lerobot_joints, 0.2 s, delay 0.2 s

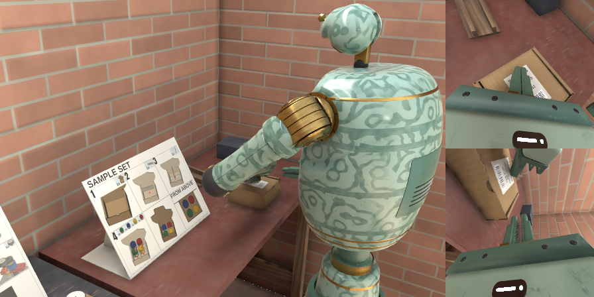R joints 42 45 -107 121 -22 -101 -134, 382 -151 105, 97 12 -23, 22 8 97, 9. L joints 51 17 -86 96 20 -67 -95, 489 -48 81, 67 -38 -63, -48 -88 1, 0. Torso joints 370. Base. Camera -507 1050 784, 67 -65 -37, -69 -72 1
{"right_j1.pos": 42.1, "right_j2.pos": 44.7, "right_j3.pos": -107.3, "right_j4.pos": 121.1, "right_j5.pos": -21.7, "right_j6.pos": -100.8, "right_j7.pos": -134.3, "right_grip.pos": 8, "left_j1.pos": 50.9, "left_j2.pos": 17.3, "left_j3.pos": -85.8, "left_j4.pos": 96.3, "left_j5.pos": 20.0, "left_j6.pos": -66.8, "left_j7.pos": -95.3, "left_grip.pos": 0, "t1.pos": 369.7, "forward.pos": 0.0, "left.pos": 0.0, "turn_left.pos": 0.0}

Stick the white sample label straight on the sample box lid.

{"right_j1.pos": 42.0, "right_j2.pos": 44.7, "right_j3.pos": -107.2, "right_j4.pos": 121.2, "right_j5.pos": -21.6, "right_j6.pos": -100.9, "right_j7.pos": -134.3, "right_grip.pos": 8, "left_j1.pos": 50.0, "left_j2.pos": 17.1, "left_j3.pos": -85.9, "left_j4.pos": 97.3, "left_j5.pos": 19.8, "left_j6.pos": -68.3, "left_j7.pos": -94.6, "left_grip.pos": 5, "t1.pos": 369.5, "forward.pos": -0.1, "left.pos": 0.0, "turn_left.pos": 0.0}
